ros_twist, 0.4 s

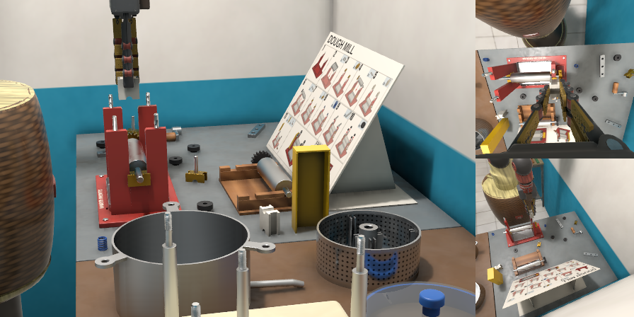R 360 63 226, 0 1 -100, 11 99 1, 20. Camera 126 -1412 523, 28 91 -30, 95 -30 -1

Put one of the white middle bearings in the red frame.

twist: {linear: {x: -0.002, y: 0.000, z: -0.011}, angular: {x: 0.00, y: 0.00, z: 0.00}}
gripper: {position: 0.011}
